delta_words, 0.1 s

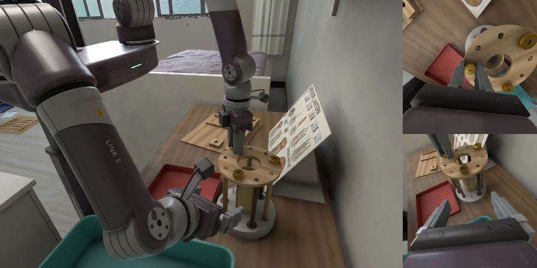R 15 372 333, 47 57 68, 82 1 -57, 94. L 83 374 546, 0 100 1, 28 1 -96, 26. Base. Camera 598, -2 52 86, 100 4 0

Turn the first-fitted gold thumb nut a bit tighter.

R right 0 tipaway 0 L right 0 tipaway 0 open 14 B500500500
